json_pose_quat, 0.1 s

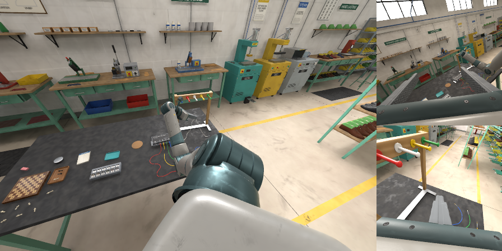R 334 -817 255, -45 -68 -58, -84 55 0, 0. L 577 101 553, 23 -97 -7, -96 -21 -17, 128. Camera 87 -81 804, 29 -72 -63, -93 -38 0
{"right": {"position": [0.334, -0.817, 0.255], "rotation": [0.406, 0.423, -0.780, 0.218], "gripper": 0.000}, "left": {"position": [0.577, 0.101, 0.553], "rotation": [0.377, 0.533, -0.502, 0.568], "gripper": 0.128}}

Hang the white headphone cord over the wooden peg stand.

{"right": {"position": [0.330, -0.823, 0.319], "rotation": [0.414, 0.410, -0.785, 0.210]}, "left": {"position": [0.577, 0.102, 0.553]}}
